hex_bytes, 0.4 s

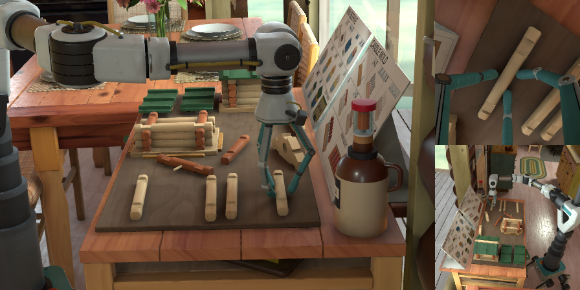R 94 591 1322, 0 100 0, -100 0 2, 35, tips 0 -25 198, 20 12 198, -20 12 198. Base. Camera 620, -2 35 94, 100 4 0

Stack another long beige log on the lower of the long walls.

8008107F2800800800BCC800800800800800800800800800800800800
